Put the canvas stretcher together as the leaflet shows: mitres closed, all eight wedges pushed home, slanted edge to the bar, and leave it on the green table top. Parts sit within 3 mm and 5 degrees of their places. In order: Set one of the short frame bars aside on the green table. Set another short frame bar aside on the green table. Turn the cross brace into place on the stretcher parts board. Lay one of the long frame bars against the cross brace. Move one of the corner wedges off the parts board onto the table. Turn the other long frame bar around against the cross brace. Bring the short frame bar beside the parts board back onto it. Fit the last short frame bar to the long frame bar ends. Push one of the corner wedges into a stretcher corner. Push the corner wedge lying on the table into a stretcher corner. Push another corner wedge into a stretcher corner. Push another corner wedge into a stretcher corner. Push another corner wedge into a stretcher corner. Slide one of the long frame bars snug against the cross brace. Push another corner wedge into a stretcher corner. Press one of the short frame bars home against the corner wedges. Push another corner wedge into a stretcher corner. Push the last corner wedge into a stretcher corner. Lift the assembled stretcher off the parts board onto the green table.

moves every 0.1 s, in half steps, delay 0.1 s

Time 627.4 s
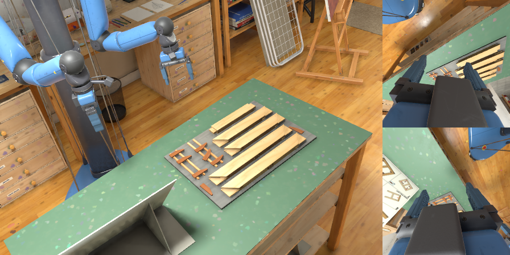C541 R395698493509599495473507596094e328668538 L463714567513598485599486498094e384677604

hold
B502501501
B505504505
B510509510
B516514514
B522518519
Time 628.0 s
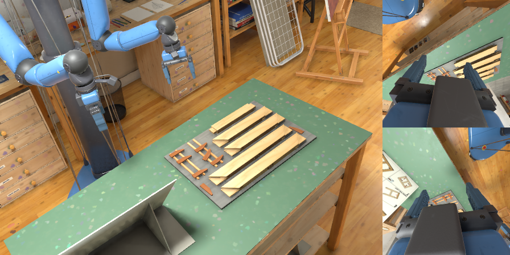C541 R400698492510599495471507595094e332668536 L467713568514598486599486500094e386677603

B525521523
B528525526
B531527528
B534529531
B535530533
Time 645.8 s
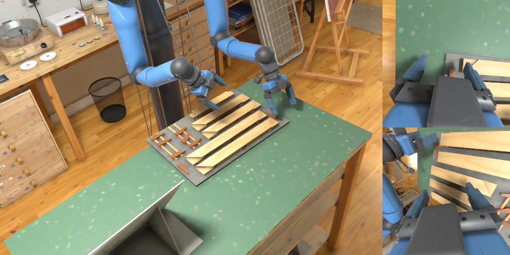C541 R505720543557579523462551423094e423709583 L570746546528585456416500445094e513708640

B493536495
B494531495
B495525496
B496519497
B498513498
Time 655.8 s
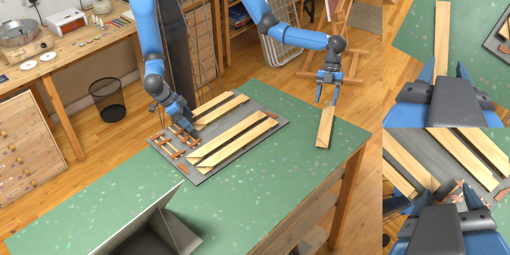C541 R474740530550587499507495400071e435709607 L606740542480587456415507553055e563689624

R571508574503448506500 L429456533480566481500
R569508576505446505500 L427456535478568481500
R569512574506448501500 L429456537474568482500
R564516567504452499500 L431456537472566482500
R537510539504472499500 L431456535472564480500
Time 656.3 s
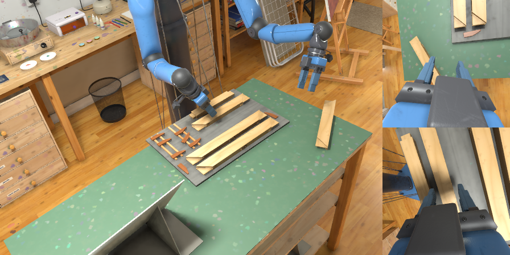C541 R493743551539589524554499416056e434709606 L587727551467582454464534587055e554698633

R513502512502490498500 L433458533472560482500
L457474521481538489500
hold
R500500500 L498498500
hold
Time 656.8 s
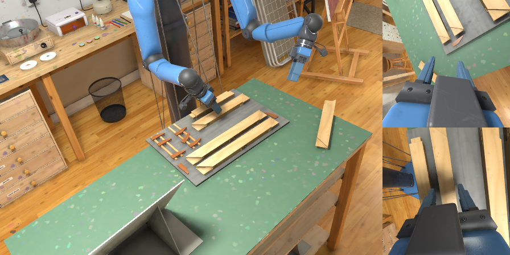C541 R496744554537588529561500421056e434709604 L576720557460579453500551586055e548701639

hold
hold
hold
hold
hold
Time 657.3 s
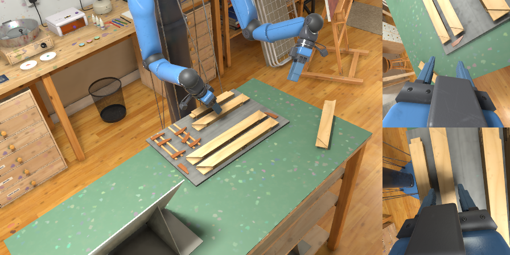C541 R496744554537588529561500421056e434709604 L576720557460579453499551586055e548701638

R504516503
R505530505
R505532505
R503530504
R503528504
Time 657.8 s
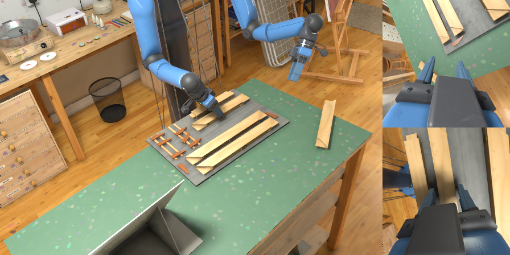C541 R498750555537588529561500421056e434709605 L576720557460579453499551586055e548701638

R505526505
R504516503
hold
hold
hold
hold
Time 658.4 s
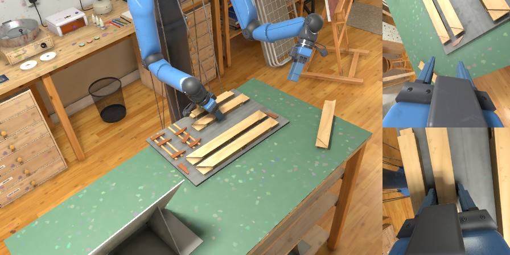C541 R498755556537588529561500421056e433709606 L576720557460579453499551586055e548701638

R500498500500500500460
R500498500500500500460
R500500500500500500460
hold
R500500502500500500460
R500500500500500500490
R500500500500500500490
R500500500500500500490
hold
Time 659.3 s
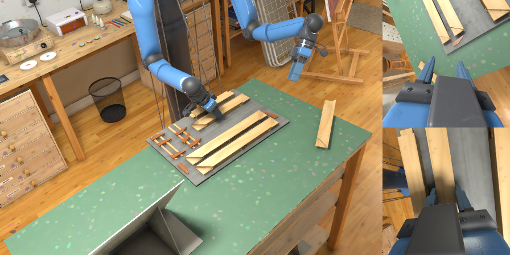C541 R498754556537588529561500421045e433709606 L576720557460579453499551586055e548701638

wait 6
R498466498500504500500
R493438493500512500500
R473454472500538500500
R454482452500566500500
R445496440500580498500
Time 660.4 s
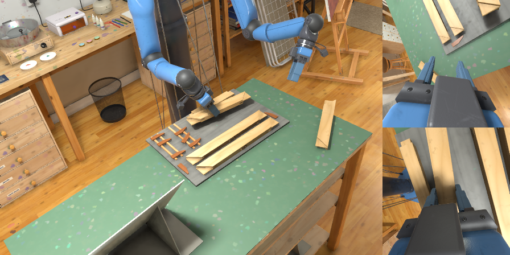C541 R494746551542589520543500410045e432709607 L576720557460579454499551586055e548701638

R442500438500584500500
R438500437500584502500
R438500437498584500500
R436500437498584500500
R433498439500584502500
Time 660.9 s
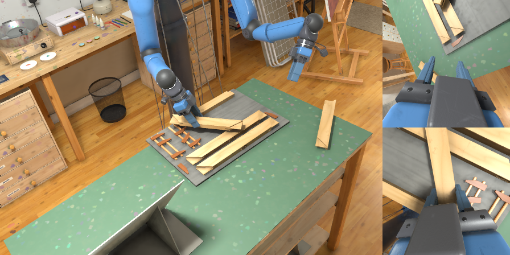C541 R478746534544588484465500406045e430707619 L576720557460579453499551586055e548701638

R431500438500584500500
R431500438498584500500
R431500440500584502500
R429498442500584502500
R429498444498584502500
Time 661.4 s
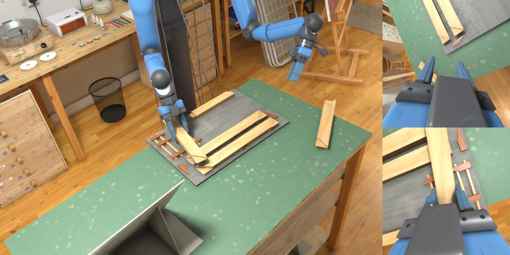C541 R459745517518589458408500461045e431707620 L576720557460579453499551586055e548701638

R429500444498584500500
R428500446498584500500
R428498448500584502500
R430498450500584502500
R430498450500584502500
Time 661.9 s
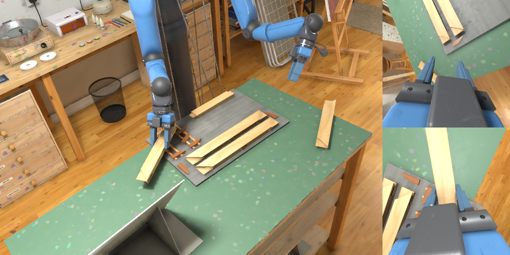C541 R439746503482589457408500539045e434709607 L576720557460579453499551586055e548701638

R432498453500584502500
R431498455500584500500
R433498455500584500500
R435496455500584502500
R437496457500582502500
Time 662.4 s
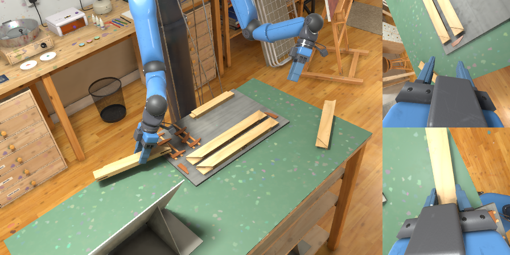C541 R420746490456589485466500594045e437706581 L576720557460579453499551586055e548701638

R439498458498580500500
R445502460498578500500
R452510465500568500500
R470532480500540500500
R491552495498514500500
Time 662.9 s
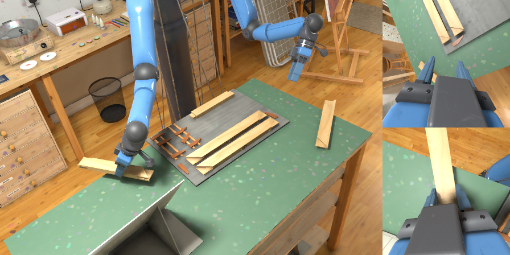C541 R405748479456588517536499593045e434692551 L576720557460579453499551586055e548701638

R502548502
R502528500
R502512500
hold
hold
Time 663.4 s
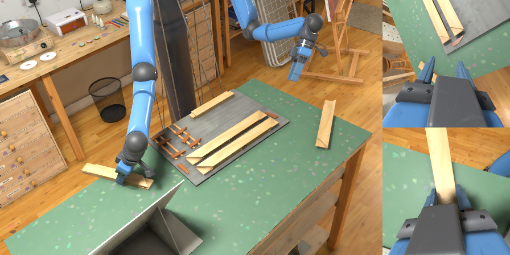C541 R404757479457588518538500592045e433690547 L576720557460579453499551586055e548701638

R500502500500500500510
hold
hold
hold
hold
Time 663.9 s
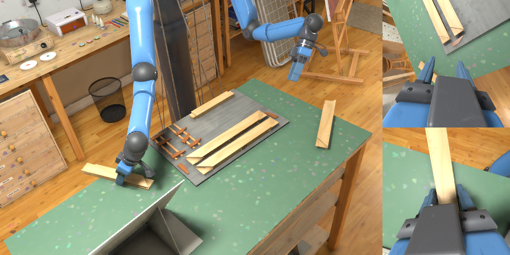C541 R404757479457588518538500592055e433689547 L576720557460579453499551586055e548701638

hold
hold
hold
R508458497 L454512510505492509496
R517420496502496498500 L409524520512482516500
R527422508508476489500 L394528526514480518500
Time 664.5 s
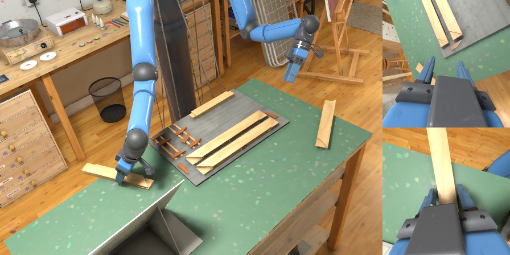C541 R406751478457588518538500593055e433690547 L570722558458578454493548588055e546703640

R536444521515452478500 L396526527514480518500
R544466530520436472500 L396526525514480518500
R548480533520426468500 L396526523514480518500
R550488535518420468500 L396528525513480520500
R552488535514418470500 L396528525513480520500
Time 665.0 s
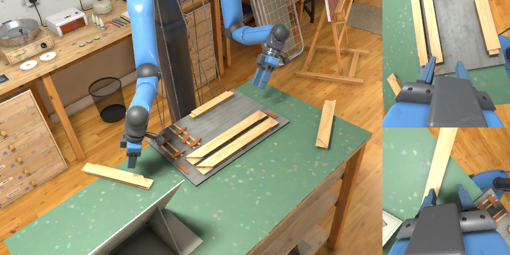C541 R417739485471595511482483597055e435696556 L540730565454577456469532589051e529708655

R550486533508418473500 L396528525516482518500
R550486533499416476500 L396526525516482518500
R550486533495416477500 L396526523514480518500
R550486533495418479500 L398528523514480518500
R550486533492418481500 L400532523516482518500
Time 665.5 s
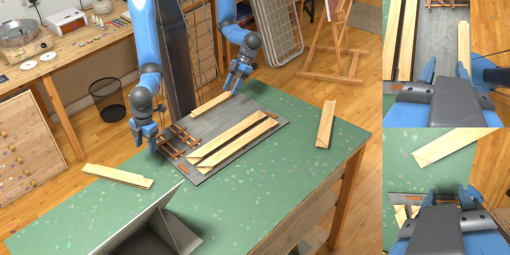C541 R431736494491599497415494552055e435703570 L511738572450576458448512584051e522708671

R550486533492418483500 L409534520514484516500
R550484533492416485500 L444522513509490509500
R550484533490416485500
R550486535488418486500 L500500500
R550484535483418488500
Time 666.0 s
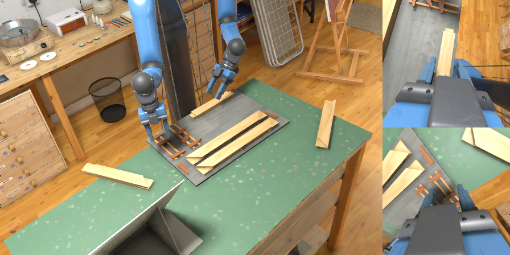C541 R445731504513599489404509475055e436706582 L495743575447575459439500579051e523708679

R550484537481418487500
R550484537479418489500
R550484535475420491500
R550482535471420490500
R548482535467422492500
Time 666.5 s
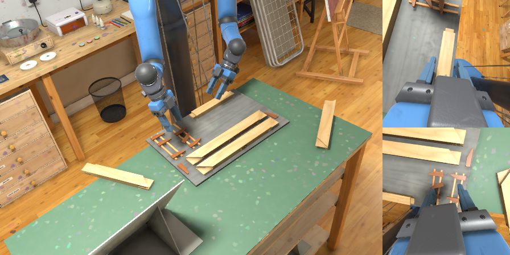C541 R459727514533594486452504413055e436708592 L496743575447574459439500579051e523708679

R548484535461424493500
R550482535457426492500
R550482535455428492500
R548482535450430493500
R544482532450436495500
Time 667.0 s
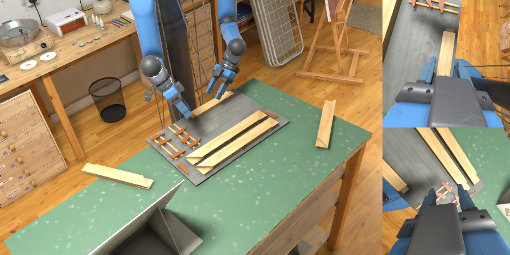C541 R473722523551584480520466408055e435709604 L496743575447574459439500579051e523708679

R528488520470462498500
R509496505490486499500
hold
hold
hold
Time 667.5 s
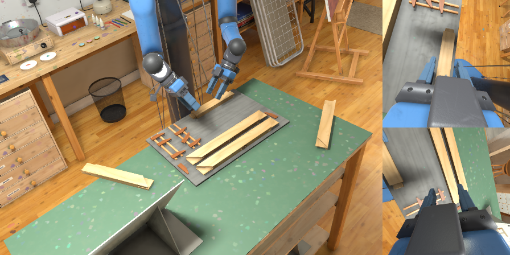C541 R478720527557579478540449424055e434708611 L496743575447574459439500579051e523708679

L500500500
hold
hold
L495516495
L491530493
L491532493
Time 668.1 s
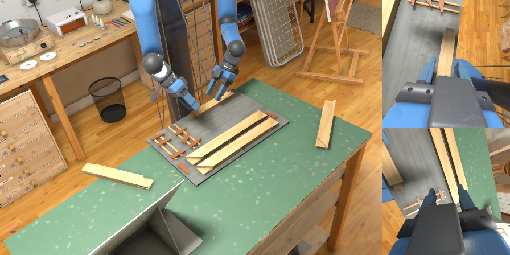C541 R478720527557579478540450423055e434708611 L495746575447574459439500579051e523708678

L491530495
L493528495
L493526495
hold
L500504500
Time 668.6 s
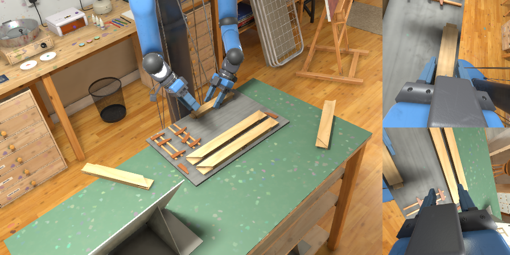C541 R478720527557579478540450423055e434708611 L492754573447574459439500579051e523708677

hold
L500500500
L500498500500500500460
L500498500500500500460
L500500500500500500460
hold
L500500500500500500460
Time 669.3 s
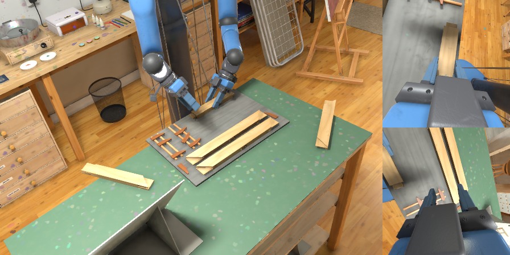C541 R478720527557579478540450423055e434708611 L493754573447574459439500579039e523708677

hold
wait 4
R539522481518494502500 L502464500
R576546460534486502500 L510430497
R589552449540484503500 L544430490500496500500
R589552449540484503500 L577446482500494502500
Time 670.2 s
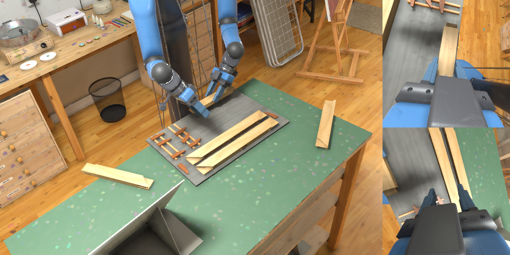C541 R488727521557582495546463419055e436709599 L495744573448574459439501579040e523708676

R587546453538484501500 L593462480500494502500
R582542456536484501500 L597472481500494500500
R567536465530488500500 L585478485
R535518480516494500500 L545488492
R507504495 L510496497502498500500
